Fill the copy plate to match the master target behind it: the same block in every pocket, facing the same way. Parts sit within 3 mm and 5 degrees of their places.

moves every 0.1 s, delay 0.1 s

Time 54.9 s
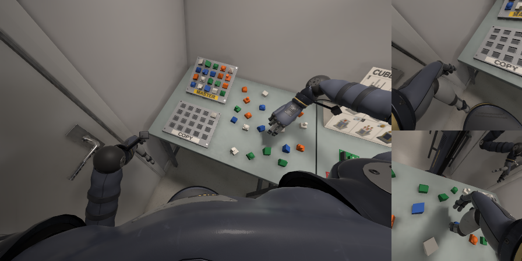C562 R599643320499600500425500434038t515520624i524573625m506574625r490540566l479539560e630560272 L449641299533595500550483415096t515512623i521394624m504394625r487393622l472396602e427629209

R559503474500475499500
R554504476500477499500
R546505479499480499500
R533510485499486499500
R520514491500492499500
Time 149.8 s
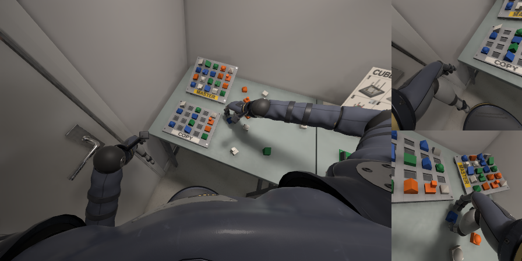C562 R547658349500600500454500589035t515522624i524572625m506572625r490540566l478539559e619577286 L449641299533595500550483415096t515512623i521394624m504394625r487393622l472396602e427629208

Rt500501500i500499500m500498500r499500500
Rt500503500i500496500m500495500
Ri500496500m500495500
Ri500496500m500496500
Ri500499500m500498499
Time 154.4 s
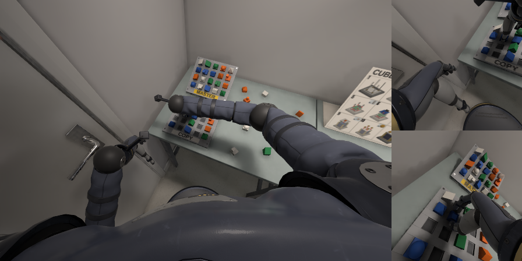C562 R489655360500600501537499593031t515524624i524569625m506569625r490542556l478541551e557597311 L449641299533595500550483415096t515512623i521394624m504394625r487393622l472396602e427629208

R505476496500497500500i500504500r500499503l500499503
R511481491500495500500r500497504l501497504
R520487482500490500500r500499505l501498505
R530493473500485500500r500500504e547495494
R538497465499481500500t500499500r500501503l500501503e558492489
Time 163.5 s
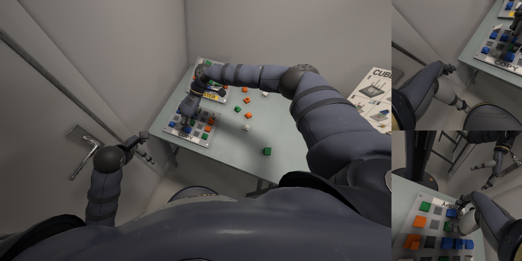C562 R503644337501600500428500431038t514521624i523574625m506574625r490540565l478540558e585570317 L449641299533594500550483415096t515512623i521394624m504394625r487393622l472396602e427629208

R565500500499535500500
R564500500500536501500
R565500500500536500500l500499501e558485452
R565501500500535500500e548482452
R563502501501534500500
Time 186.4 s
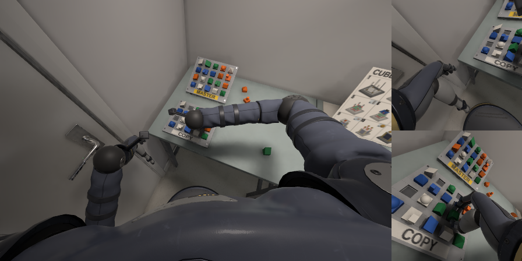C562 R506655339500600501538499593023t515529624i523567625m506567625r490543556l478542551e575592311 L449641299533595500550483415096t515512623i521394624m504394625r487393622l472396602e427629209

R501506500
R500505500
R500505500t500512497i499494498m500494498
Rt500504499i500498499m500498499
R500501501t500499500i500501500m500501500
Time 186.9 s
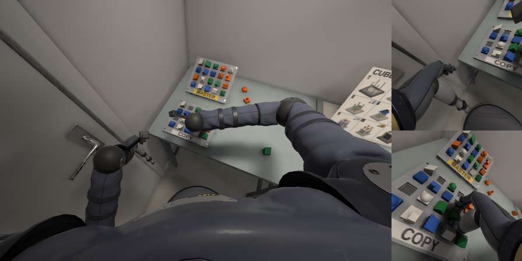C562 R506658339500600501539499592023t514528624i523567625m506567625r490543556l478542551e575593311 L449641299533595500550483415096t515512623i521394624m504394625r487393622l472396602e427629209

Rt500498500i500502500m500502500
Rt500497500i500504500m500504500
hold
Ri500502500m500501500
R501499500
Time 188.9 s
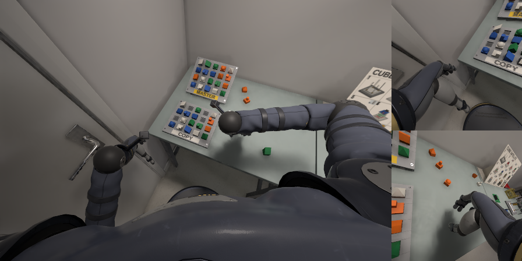C562 R553644318500600501590500543039t515520624i523574625m506573625r490540566l479539559e610581295 L449642299533594500550483415096t515512623i521394624m504394625r487393622l472396602e427629208

R560502473499526499500
R554503476500524500500
R545505480500520500500
R532509486499514499500
R520513492499509499500
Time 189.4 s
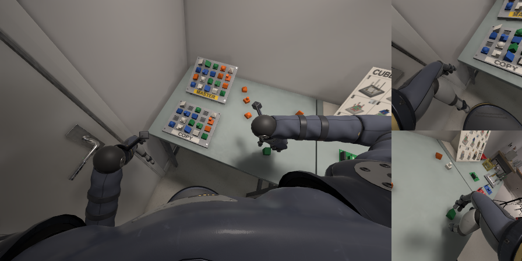C562 R582645305500600501600500501039t515520624i523574625m506573625r490540566l479539559e626571277 L449641299533595500550483415096t515512623i521394624m504394625r487393622l472396602e427629209

R509513496
R502511499500501500500
R500506500
hold
hold
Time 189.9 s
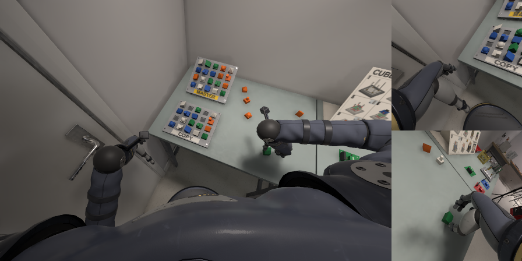C562 R585651303500600500600500496039t515520624i523574625m506573625r490540566l479539559e626571276 L449641299533595500550483415096t515512623i521394624m504394625r487393622l472396602e427629208

R499507500
R499514500500501500500
R499517500
R500516500t500503500i500496500m500496500
R500512500t500507500i500493500m500493500
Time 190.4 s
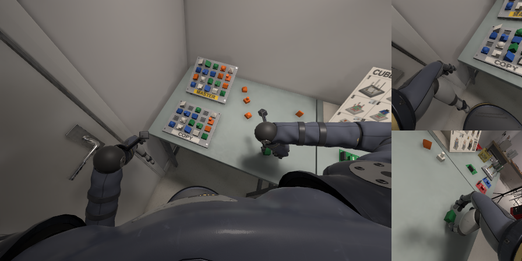C562 R585656303500600500600500495039t515520624i523574625m506573625r490540566l479539559e625574277 L449641299533595500550483415096t515512623i521394624m504394625r487393622l472396602e427629208

R500508500t501504500i500498500m500499500
Rt500501500i500498500m500498500
Rt500503500i500496500m500496500
Rm500496500
R500500500i500496500m500496500
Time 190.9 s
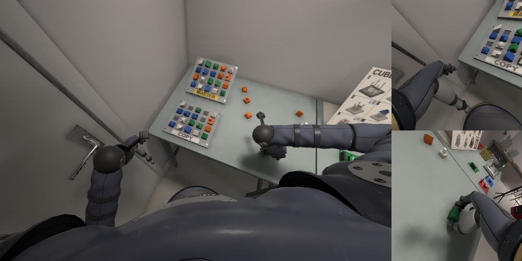C562 R585660303500600500600500495026t515526624i524567625m506567625r490540566l479539559e624576277 L449641299533595500550483415096t515512623i521394624m504394625r487393622l472396602e427629208

R500499500t500504499i500499499m500499499
R500495500t501511497i499496498m500496498r500501498l500501498
R500489500t502517495i499493498m500493497r500500497l501500497
R500481500r500500497l501500497
R499475500i499492498m499492497r500500497l501500497e504487500
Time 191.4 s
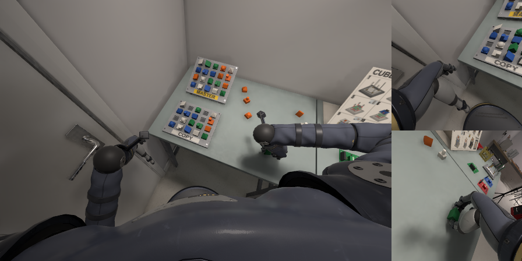C562 R585656303500600500600500495023t515528624i523566625m507566625r490540563l479539557e625573277 L449641299533595500550483415096t515512623i521394624m504394625r487393622l472396602e427629208

R494475504500498500500t501514496r500500497
R487479509500495500500r500500497l500500498
R475485517500491500500r500500497l500500498
R465490525500487500500
R456494532500483500500r500501498l500501498
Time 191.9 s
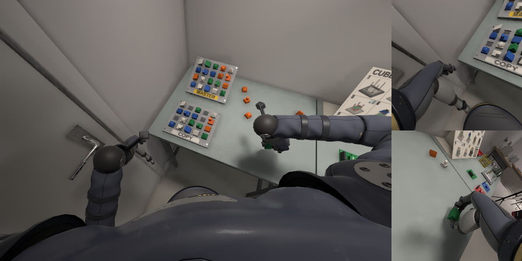C562 R577645309500600500600500505023t515528624i523566625m506566625r490540559l479539554e621574284 L449641299533595500550483415096t515512623i521394624m504394625r487393622l472396602e427629209

R450496536500480500500
R447498537500480500500e462513537
R447499537500480500500r499501499l500501499e460508536
R448499537501480500500e460505532
R448499536501480500500
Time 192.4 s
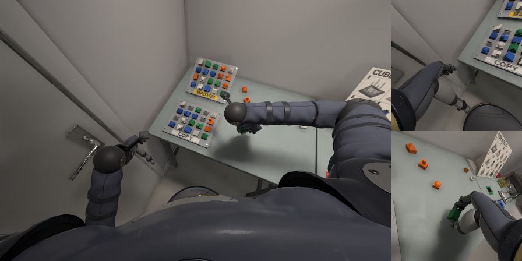C562 R550644329500600499591500541023t515528624i523566625m506566625r490541557l478541552e601581303 L449641299533595500550483415096t515512623i521394624m504394625r487393622l472396602e427629208

R448499536500479500500m500493498r500501499l500501499
R447500536500479501500
R448500537501480501500e462495520
R448500537501480501500e462493518
R448500537501480501500e462494515
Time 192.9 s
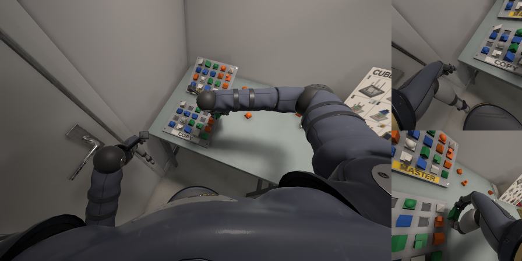C562 R521643350500600500569500572023t515528624i523566625m506566625r490542556l478542551e579580316 L449641299533595500550483415096t515512623i521394624m504394625r487393622l472396602e427629208

R449501536500480501500e462495512
R454501533500482501500e465495509
R460502528501484501500
R472506519501489501500
R484509512501493501500
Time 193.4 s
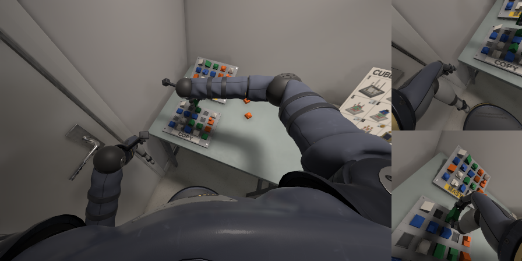C562 R496644368500600499541500591023t515528624i523566625m506566625r490542556l478542551e561578321 L449641299533595500550483415096t515512623i521394624m504394625r487393622l472396602e427629208

R494514506
R499518501
R501518499
R501514500t500514496m500492497r500501500
R500509500
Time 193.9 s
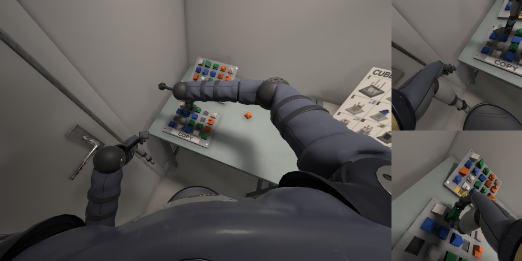C562 R494652370500600500537500593023t515528624i523566625m506566625r490542556l478542551e558582319 L449641299533595500550483415096t515512623i521394624m504394625r487393622l472396602e427629208

R500505500
R500502500
hold
hold
hold
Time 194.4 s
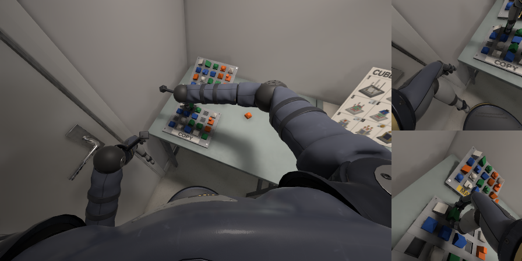C562 R494654370500600500537500593023t515528624i523566625m506566625r490543556l478542551e557583319 L449641299533595500550483415096t515512623i521394624m504394625r487393622l472396602e427629208

R501502499500501499500
R501505499501501499500
R501507500501501499500
R500506500
R500506500e498499500
R500505500t500511498i500494499m500494498
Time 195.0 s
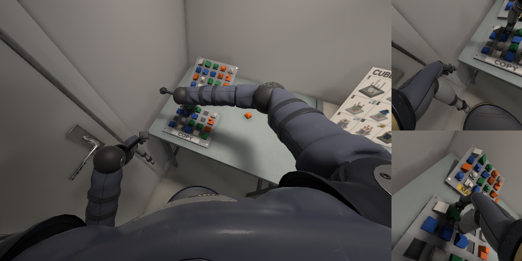C562 R494657370501600501539499592023t515528624i523566625m506566625r490543556l478542551e556584318 L449641299533595500550483415096t515512623i521394624m504394625r487393622l472396602e427629208

R501503501t500504499i500498499m500498499
Rt500499500i500501500m500501500
Rt500498500i500503500m500502500
Rt500498500i500503500m500503500
hold
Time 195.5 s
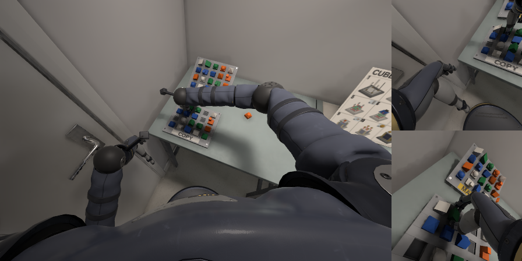C562 R494658370501600501539499592027t514526624i524568625m507567625r490543556l478542551e556584319 L449642299533595500550483415096t515512623i521394624m504394625r487393622l472396602e427629208

hold
R500495500
R500488500
R500479501
R502474500t500497500i500503500m500504500r500500501l500500501
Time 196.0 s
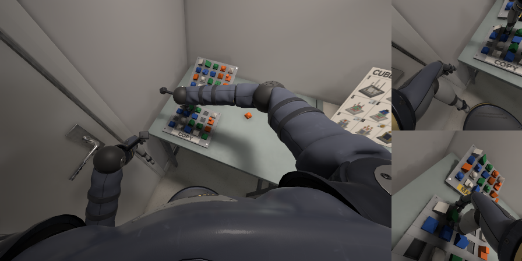C562 R494655370501600501539499592030t514524624i524569625m507569625r490543556l478542551e557582319 L449642299533595500550483415096t515512623i521394624m504394625r487393622l472396602e427629208

R508476500500499500500t500496500r500498503l500498504
R516480501500498500500i500503500r500497504l500499503
R532481503499497500500r500498507l500499504e534484502
R547482505499496500500m500501500l500500503e548482498
R559485510500494500500t501499501i500501501r500500504l500500503e557484491
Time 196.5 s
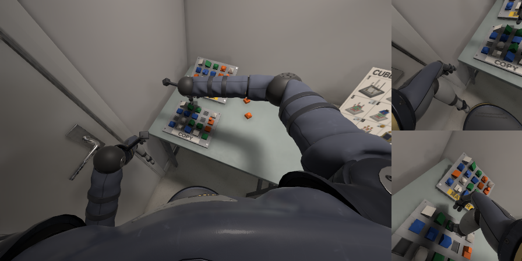C562 R505642371501600501535499594037t514521624i524573625m507573625r490540562l478540555e573575320 L449641299533594500550483415096t515512623i521394624m504394625r487393622l472396602e428629208

R565490514500493501500r500500502e558485485
R567494518499493501500r500500502l501500502e554485481
R566497521499493500500l501499503e547487479
R563498527500493500500e538488480
R561500531500494500500l500499501
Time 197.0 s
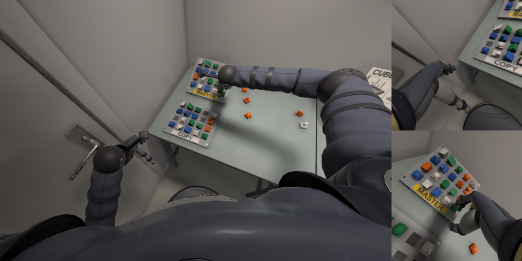C562 R540638380500600500523500597039t515520625i524574626m507574625r490540566l478540559e600567309 L449641299533594500550483415096t515512623i521394624m504394625r487393622l472396602e427629209

R559502535500494500500
R557505537500494500500
R550508537500494500500l501500500
R541512534500495500500e491502506
R527519525501496500500
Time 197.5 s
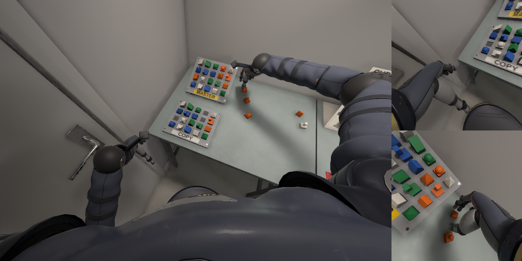C562 R571641399500600499511501599039t515520625i524574626m507574625r490540566l479539560e603567307 L449641299533595500550483415096t515512623i521394624m504394625r487393622l472396602e427629208

R515523515501498500500
R506521506
R501514502
hold
hold
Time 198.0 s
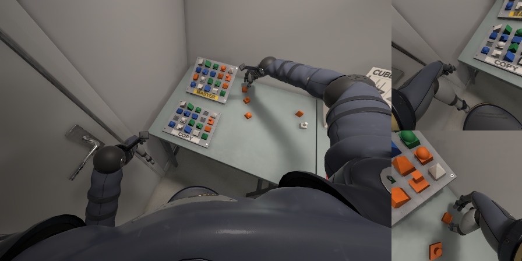C562 R577650404500600500509500600039t515520625i524574626m507574625r490540566l479539560e598571309 L449641299533595500550483415096t515512623i521394624m504394625r487393622l472396602e427629208

hold
R500508500
R499515501
R499518501
R500516500t500505500i500494500m500496501
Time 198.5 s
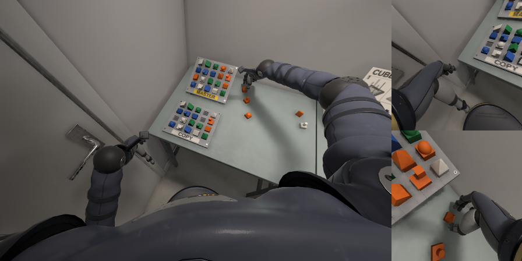C562 R577654405500600500509500600039t515520625i524574626m507574625r490540566l479539560e597573310 L449641299533595500550483415096t515512623i521394624m504394625r487393622l472396602e427629209

R500513500t500506500m500490501
R500508500t500506500i500493500m500495500
Rt500505500i500494500m500494500
Rt500503499i500498499m500497499
R500500500t500509497i499496498m499494498r500500498l500500498
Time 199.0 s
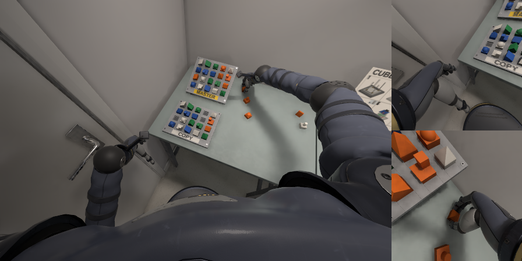C562 R577660405500600500509500600026t515526625i524566626m507566626r490540566l479539560e594577310 L449641299533595500550483415096t515512623i521394624m504394625r487393622l472396602e427629208

Rt501516496i499493498m499493497r500500497
R500499500t501517495i499492498m499492497r500500497l500500497
R500494500r500500497
R500488500t501517496i499491498m500491497r500500497l501501498
R500481500r500500497l501501498
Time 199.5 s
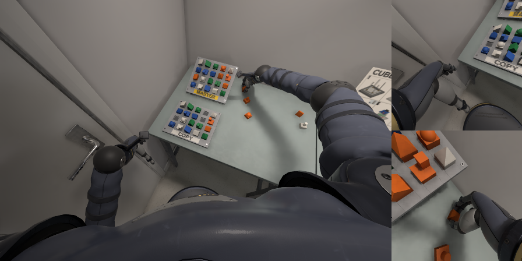C562 R577658405500600500509500600023t515527624i524566625m506565625r490540562l479539556e595575310 L449641299533595500550483415096t515512623i521394624m504394625r487393622l472396602e427629208

R499476499r500500497l501501498
R497475494500501500500t502517495l500500498e515483495
R492478486t502516496i499492498r500501497l500500498e518483493
R484484473500503500500t501515496i499493498m500492497l500500498
R476489461499505500500t501514496m500493497l500501498
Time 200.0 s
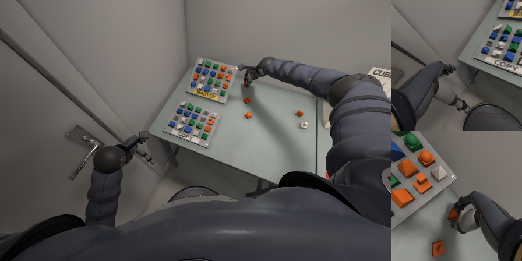C562 R574646400500600501510499599023t515527625i524565626m506565625r490541558l479540553e604568306 L449641299533595500550483415096t515512623i521394624m504394625r487393622l472396602e427629209

R468494453499505500500t501513496r499501499
R461497450499506500500i499494498
R455499450499506500500t501515496r500501499
R451499453500506500500t502517495i499493498m499492497r500501499e493506504
R448501456499506500500i499492498e484508511
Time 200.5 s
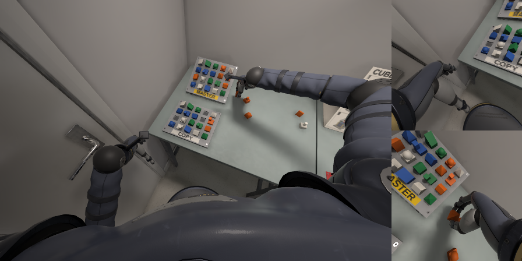C562 R554643375500600501521499598023t515527624i523565625m507565625r490542556l478541551e608569303 L449641299533595500550483415096t515512623i521394624m504394625r487393622l472396602e427629209

R446501459499506500500r500501499e475512516
R443502463499506500500e466515520
R442502467499506500500e458517521
R445502473499506500500e456517519
R453503480499505500500e458515515
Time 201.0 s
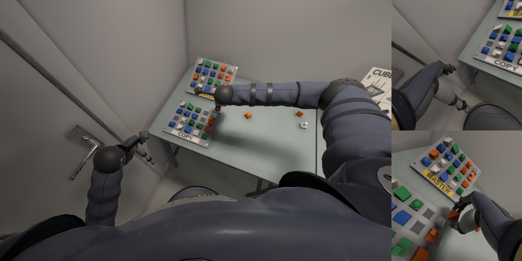C562 R523644355500600500533500595023t516527624i524565625m506565625r490543556l478541551e589577313 L449641299533595500550483415096t515512623i521394624m504394625r487393622l472396602e427629208

R467506487499503500500
R480508492500502500500
R491513496
R497518499
R500518500
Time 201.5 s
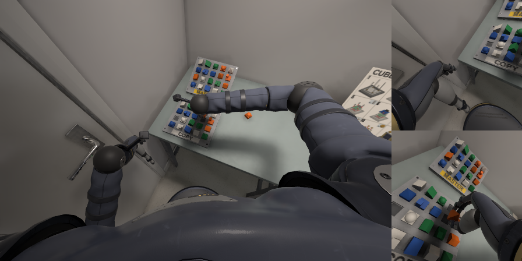C562 R510647350500600500537500593023t516527624i524565625m506565625r490543556l478541551e579582315 L449641299533595500550483415096t515512623i521394624m504394625r487393622l472396602e427629209

R500514500
R500509500
R500505500
hold
hold
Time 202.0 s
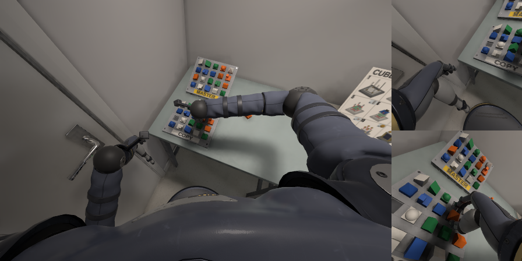C562 R510654350500600500537500593023t516527624i524565625m506565625r490543556l478541551e578585314 L449641299533595500550483415096t515512623i521394624m504394625r487393622l472396602e427629208

hold
R500502500500499500500t500517496
R501504500501498499500
R501506500
R500506500e498500501
R500506499
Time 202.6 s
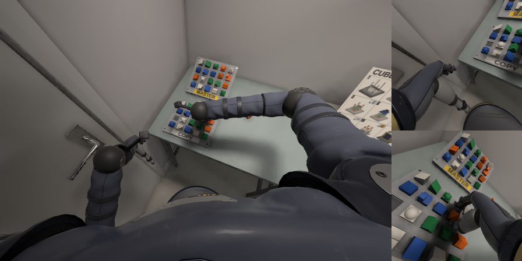C562 R510656350501600501536499593023t515527624i523565625m506565625r490543556l478541551e578586314 L449641299533595500550483415096t515512623i521394624m504394625r487393622l472396602e427629209

R500504500t501513497i499494499m500494498
R501504501t500504499i500498499m500498499
Rt500499500i500501500m500501500
R501501501t500498500i500502500m500502500
Rt500497500i500503500m500504500
